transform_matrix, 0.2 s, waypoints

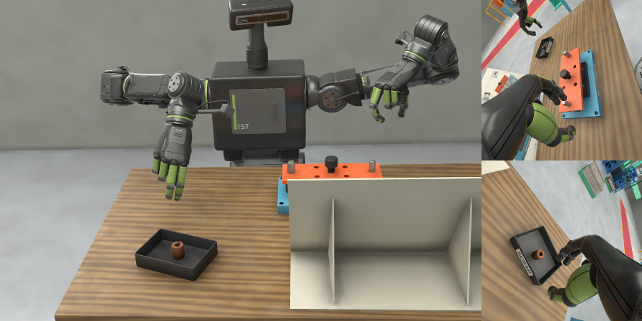R 602 -158 143, 1 -25 -97, 100 7 -1, 47, tips 15 16 124, 24 78 125, 6 78 126, -10 41 66, -21 39 60. L 339 349 198, 11 4 -99, -41 91 -1, 46, tips 15 -16 124, 23 -77 125, 6 -77 125, -10 -40 66, -21 -39 60. Base. Camera 1757 111 780, -89 -9 -44, -7 100 -6
right matrix: -0.074 0.997 0.009 0.602 0.966 0.074 -0.249 -0.158 -0.248 -0.010 -0.969 0.143; gripper: 0.047; thumb: 0.015 0.016 0.124; index: 0.024 0.078 0.125; middle: 0.006 0.078 0.126; ring: -0.010 0.041 0.066; little: -0.021 0.039 0.060
left matrix: -0.904 -0.412 0.114 0.339 -0.410 0.911 0.040 0.349 -0.120 -0.010 -0.993 0.198; gripper: 0.046; thumb: 0.015 -0.016 0.124; index: 0.023 -0.077 0.125; middle: 0.006 -0.077 0.125; ring: -0.010 -0.040 0.066; little: -0.021 -0.039 0.060
base: 0.000 0.000 0.000

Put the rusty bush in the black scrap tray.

done
